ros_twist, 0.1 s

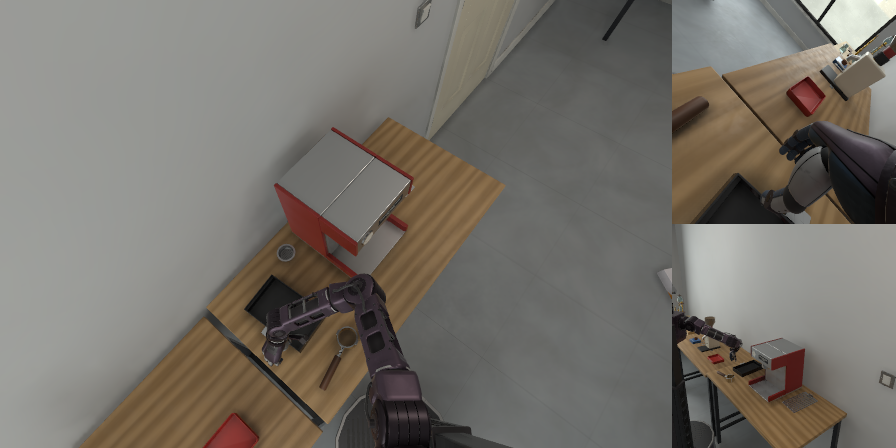R 376 -347 909, -13 -20 -97, 52 82 -24, 48, tips 13 9 104, 18 69 105, 3 70 105, -10 70 102, -23 72 91. Base. Camera 145 -204 2134, 5 -43 -90, -100 1 -6

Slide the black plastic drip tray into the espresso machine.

twist: {linear: {x: 0.168, y: -0.136, z: -0.034}, angular: {x: 0.00, y: 0.00, z: 0.00}}
gripper: {position: 0.048}
thumb: {thumb_x: 0.000, thumb_y: 0.000, thumb_z: 0.000}
index: {index_x: 0.000, index_y: 0.000, index_z: 0.000}
middle: {middle_x: 0.000, middle_y: 0.000, middle_z: 0.000}
ring: {ring_x: 0.000, ring_y: 0.000, ring_z: 0.000}
little: {little_x: 0.000, little_y: 0.000, little_z: 0.000}
cmd_vel: {linear: {x: 0.000, y: 0.000}, angular: {z: 0.00}}
